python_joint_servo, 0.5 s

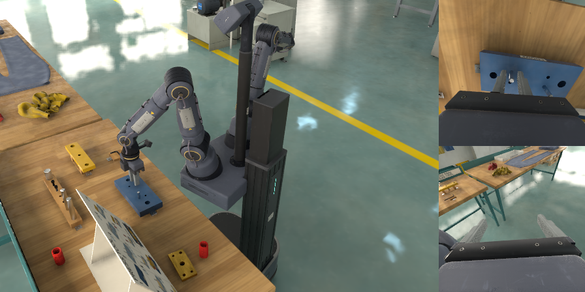R joints 68 -2 -15 94 54 99 60, 271 -493 292, 78 45 -43, 50 -86 0, 110. L joints 26 -4 -19 130 -24 42 48, 217 409 48, -1 0 -100, -98 21 1, 24. Torso joints 483. Base. Camera -773 1174 1087, 48 -66 -58, -80 -60 2
right.servo_j([1.183, -0.035, -0.257, 1.639, 0.951, 1.724, 1.055])
right.gripper.move(0.110)
left.servo_j([0.456, -0.074, -0.336, 2.271, -0.413, 0.733, 0.846])
left.gripper.move(0.024)
torso.move(0.483)
base.move(0.000, 0.000, 0.000)

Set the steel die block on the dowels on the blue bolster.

left.servo_j([0.425, -0.207, -0.281, 2.208, -0.405, 0.943, 0.863])
